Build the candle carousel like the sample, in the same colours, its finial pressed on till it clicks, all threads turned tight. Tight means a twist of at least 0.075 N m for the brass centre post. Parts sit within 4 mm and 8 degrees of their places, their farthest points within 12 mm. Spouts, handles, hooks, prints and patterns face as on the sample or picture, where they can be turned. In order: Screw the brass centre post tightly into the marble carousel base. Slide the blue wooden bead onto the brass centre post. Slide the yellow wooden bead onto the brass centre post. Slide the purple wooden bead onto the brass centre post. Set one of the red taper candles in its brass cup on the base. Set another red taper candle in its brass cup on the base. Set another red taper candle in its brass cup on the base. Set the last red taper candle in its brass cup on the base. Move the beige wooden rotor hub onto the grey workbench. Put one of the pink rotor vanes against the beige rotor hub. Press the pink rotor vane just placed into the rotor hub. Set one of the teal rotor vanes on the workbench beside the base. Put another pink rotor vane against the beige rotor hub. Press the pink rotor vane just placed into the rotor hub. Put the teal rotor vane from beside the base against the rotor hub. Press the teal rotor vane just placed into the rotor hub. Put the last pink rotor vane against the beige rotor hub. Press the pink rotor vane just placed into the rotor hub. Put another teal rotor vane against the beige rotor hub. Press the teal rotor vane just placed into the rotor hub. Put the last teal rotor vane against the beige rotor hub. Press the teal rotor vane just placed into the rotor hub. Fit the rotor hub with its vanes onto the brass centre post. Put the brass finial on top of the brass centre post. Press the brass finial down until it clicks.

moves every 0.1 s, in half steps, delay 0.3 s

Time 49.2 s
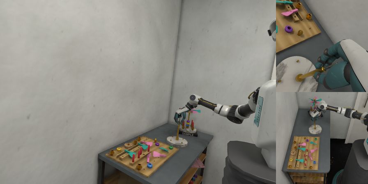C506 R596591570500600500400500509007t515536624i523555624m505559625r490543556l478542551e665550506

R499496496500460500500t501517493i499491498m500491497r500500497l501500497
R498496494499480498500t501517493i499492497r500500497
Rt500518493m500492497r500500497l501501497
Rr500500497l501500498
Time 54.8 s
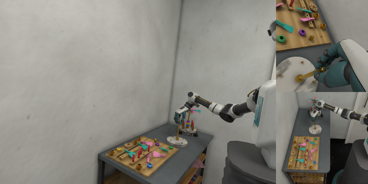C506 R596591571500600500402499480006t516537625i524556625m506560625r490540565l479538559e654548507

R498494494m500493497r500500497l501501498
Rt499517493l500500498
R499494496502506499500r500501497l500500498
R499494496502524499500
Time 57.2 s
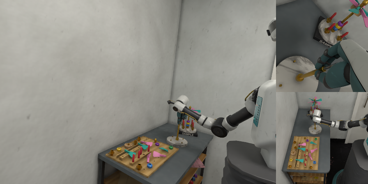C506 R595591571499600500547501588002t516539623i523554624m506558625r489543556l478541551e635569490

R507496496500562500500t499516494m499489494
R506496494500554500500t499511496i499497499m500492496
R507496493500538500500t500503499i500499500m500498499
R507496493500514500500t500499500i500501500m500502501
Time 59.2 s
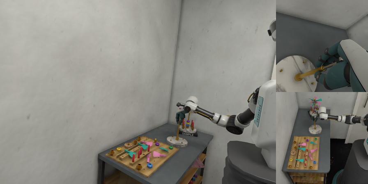C506 R596592570501600500460500592006t516538623i523559625m506557624r490541564l479539558e666563497

R498494497501424502500t498498500i499500500m501500500r500501498
R498494497500424500500i500501500m500501500l500501499
R498496497500422500500t499498500r500501501l500500501
R497496495500426500500t500503499i500498499m500499499r499500502
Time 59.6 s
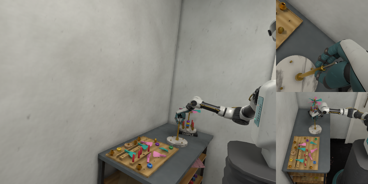C506 R596591570501600500413501549005t516538623i524559625m506557625r490541560l479540555e674550503

R499496496500436500500t501509497i499496499m500496498r499500501
R499496496500444500500t502516495i499493498m500493497r500501499l500500499
R501496497500446500500t502517494i499493498m500493497r500501497l500501498
R498496494500460500500t501516494
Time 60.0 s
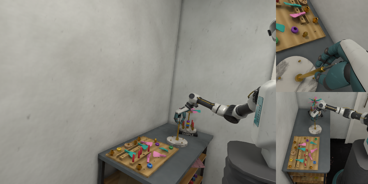C506 R596591571500600500400500496008t515536623i523560625m506558624r490541560l479540554e661550506

R499494491502480499500t499515494i499494498m499492497r500501497l500501498
R499494491502494499500m499493497l500501498
Ri499495498
R500496493t499516493m500494497
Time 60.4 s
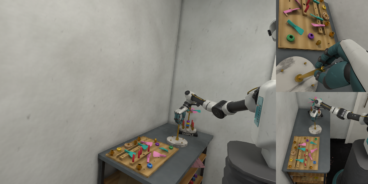C506 R596591571500600499408499461003t518538623i523556624m506556624r490542558l478541553e643543508

hold
R499496496502516499500
R499496496502536499500
R501496494502550499500t498517494i500497499
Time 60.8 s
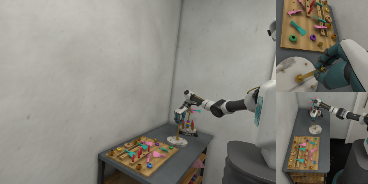C506 R596591571500600499409499458003t517538623i523555624m505556624r490543556l478542551e642543509

R501496494500554500500
R499496496500562500500
R499496496500572500500t500513495i499499499m500493497
R499496496500578500500i499499500
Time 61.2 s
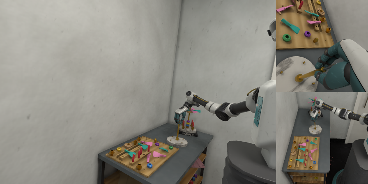C506 R596591571500600500403500477003t516538623i523555623m506556624r490543556l478542551e653548507

R499496496501578502500t501511496i499500500m500493497
R498496497501576502500t501512495i500498499
R498496497500578500500t501515494i499496498m500491496
R499496498500586500500
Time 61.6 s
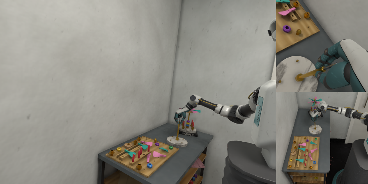C506 R596591570501600499404501527003t514539623i523555624m506558625r490543556l478542551e670550505

R501496497500594500500t501516494i499496499m500490495
R501496497500598500500
R502496499500602500500
R502496499499604498500
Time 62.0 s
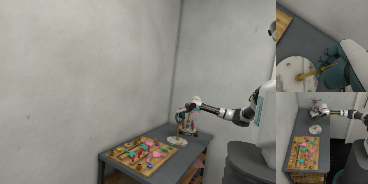C506 R596591570500600500434500575003t514539623i523555623m506558625r490543556l478542551e673555501

R502496499501604497500t501511496i499497499m499491496
R503496498501604497500t501509497i500498500m499492497
R505496497501602497500
R505496497499600498500t501511496i499497499m499492497
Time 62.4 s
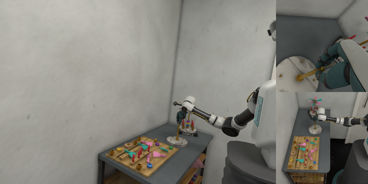C506 R595591570499600500501500600003t515539623i523556624m507558625r490543556l478542551e653569493

R505496497499594498500t500514495i499496498m499491496
R507496496501580497500t501516494i499495498m499491496
R506496494502564499500i499495498
R507496496500560500500t500515494
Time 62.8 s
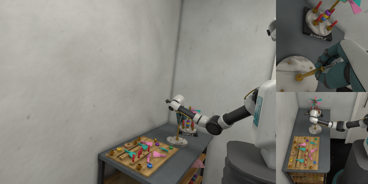C506 R595591570499600500568501573003t516539623i524556624m506557625r490543556l478542551e627565490

R507496496500548500500t500507497i499498499m500496498
R507496493500526500500t500499500i499500500m500501500
R507496493500496500500t500498500i500502500m500502500
R508496495498468501500m500502500
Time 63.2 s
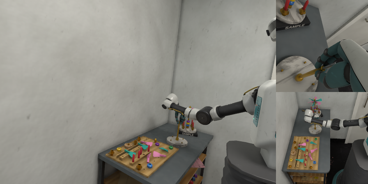C506 R595591571500600500596500529002t516539623i524556624m505556625r490543556l478542551e612551493

R507498496498450501500
R505498497500444500500
R503498498500432500500
R502498499500416500500
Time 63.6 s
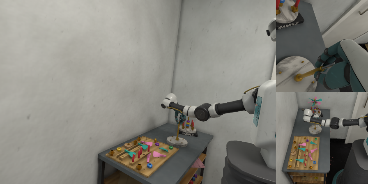C506 R595591570500600500596500527007t516536624i524558625m506558625r490543556l478542551e612550493

R502498499501404502500i499498499
R502496496501400502500t499502499
R502496496500396500500
R501496497500396500500
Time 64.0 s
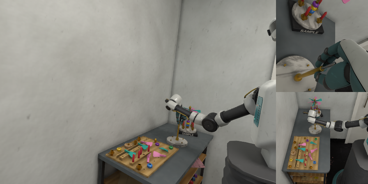C506 R596591570500600500571500570008t516536624i524559624m506558625r490543556l478542551e625564490

R501494497499396503500i500497500
R501494497499396503500
R501494497499398503500
R499496496498404501500t500501500i500497499
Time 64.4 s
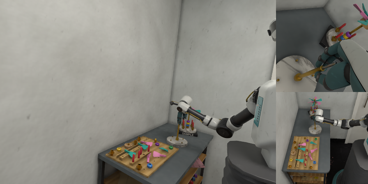C506 R596591570501600500506500600007t516537623i523559624m506558625r490543556l478542551e650569492

R501496497498410501500
R499494498499416503500t500500501
R499494498499422503500i499498499
R499494498499424503500t500499500i499498499
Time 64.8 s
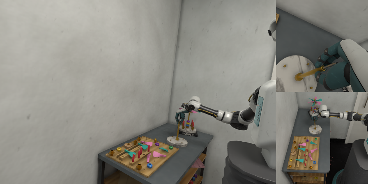C506 R596591570501600500437501577006t515537623i524558625m505559625r490543556l478542551e672557500

R500496500498424501500
R499496498500424500500t500503501i500498501m501501500r500497510l501497509
R498496497500432500500t500501500i500503501m501499500l501497508
R499496496500440500500t501509498i499500500m500496499r500499506l501498505
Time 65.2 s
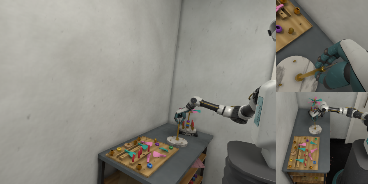C506 R596591570501600500404501529006t515537624i524556624m505559625r490543556l478542551e672550504

R501498497502446499500t501516494i499496498m500492497r500501498l500501498
R499496496502452499500t501517493i499494498m499492496r500500497l501500497
R498496494500470500500t500517493i499493498m500491496r500500497l501500498
Rr500500497l500501498
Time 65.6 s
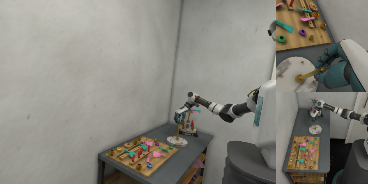C506 R596591570500600499402500481006t516537624i523557625m506559625r490540565l479539559e654548507

Rl500500498
Rt498517493i499496498r500500497l500500498
R499496496502506499500r500501497l500501498
R499496496502524499500
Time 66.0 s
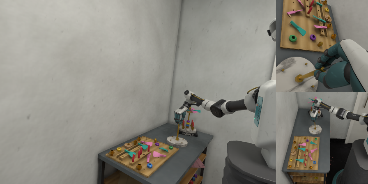C506 R596591571500600499409499458002t518539624i523554624m506557624r490540561l479540555e642543509

R499496496502544499500
R501496494502552499500t497517493r499501499l500501498
R501496497500558500500
R501496497500568500500
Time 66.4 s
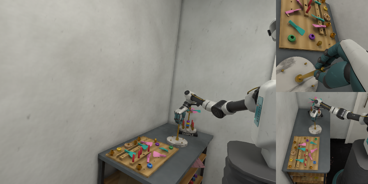C506 R596591571500600499407500464002t518538624i523554624m507557624r490541558l479541553e645545508

R501496497500574500500t499517493i500497499m499491496r500501499
R499496496501576502500
R498496497501576502500t499514495i500498499m499491496
R499496498500578500500t499512495m499492496
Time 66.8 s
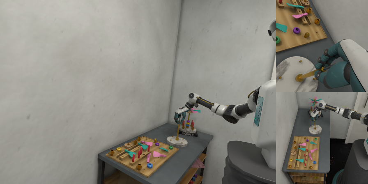C506 R596591570501600499400501506002t516539624i523554624m507558625r490542557l478542551e664550506

R499496498500584500500t499511496i499499500m500492497
R501496497500590500500
R502496499500596500500t499513495i499497499m500491496
R502496499499600498500t499510496i500498499m499492496
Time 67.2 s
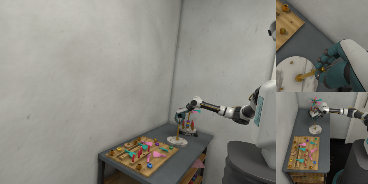C506 R596591570500600500418500557002t516539623i523554624m506558625r490543556l478542551e675551503

R502496499501604497500
R503496498501604497500
R503496498501604497500
R506496498501604497500
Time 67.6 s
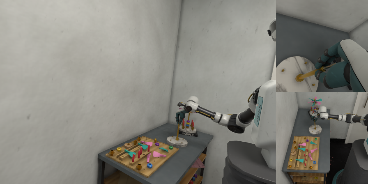C506 R595591570499600499472500596003t516539623i523555624m507559625r490543556l478542551e663565496

R505494497501602497500t498510497
R505494497501598497500t498511496i499497499m500492497
R507494496501588497500t499514495i499496499m500491496
R508494495502570499500t499516494i498495498m500490495
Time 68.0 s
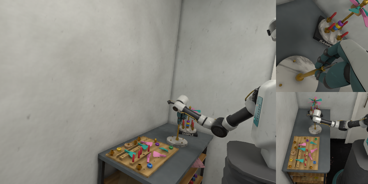C506 R595591570499600499547501588003t516539623i524555624m506558625r490543556l478542551e635569490

R508494495500562500500
R507496496500554500500t499511496i499496499m499493497
R506496494500538500500t500503499i500499500m500498499
R506496494500514500500t500499500i501501500m500501500
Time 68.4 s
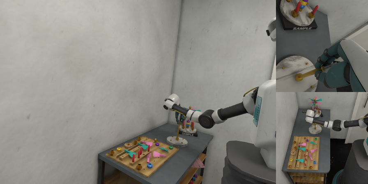C506 R595591571500600500590500544002t516539624i524555624m506558625r490543556l478542551e617557492

R507496496500482500500t500498500i500502500m500502500
R507496496500458500500m500502500
R508498495500446500500
R505498497500438500500m501500500
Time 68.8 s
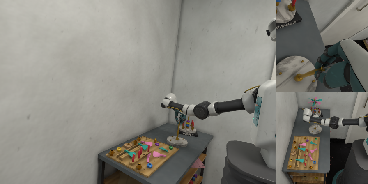C506 R595591571500600500598500518004t517538624i524555624m506558625r490543556l478542551e610545494

R503498498500422500500m500499500
R502498499498410501500
R503498498499402503500t499502499i500498499
R502496499501396502500
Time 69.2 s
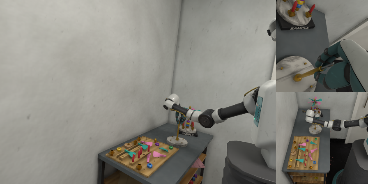C506 R596591570500600500586499551009t516536624i524558625m506560625r490543556l478542551e619559491

R501496497501396502500
R501496497500396500500i499498499
R501496497500396500500i499498499
R501494497499396503500
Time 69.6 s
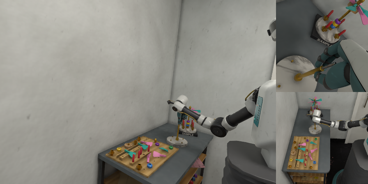C506 R596591570500600500534500594008t516536624i524558624m506559625r490543556l478542551e640570491

R499494496499398503500
R501494497499406503500t500502500i500498499
R501494497499412503500t500501500
R499494498499420503500t500500501
